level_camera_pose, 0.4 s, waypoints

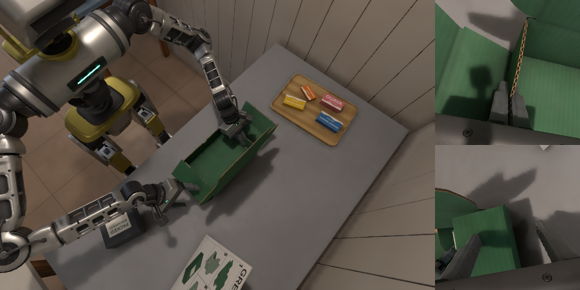R -101 839 151, 67 74 10, -57 59 -57, 78. L 102 898 385, 41 82 -40, -70 0 -72, 2. Base. Camera 926, 0 92 38, 100 0 0
R475710288567574510443559443078 L525724346541582460430500428002 B500500500

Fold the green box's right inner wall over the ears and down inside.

R485709298571569515447566446067 L525725346540582460430500429000 B499500500
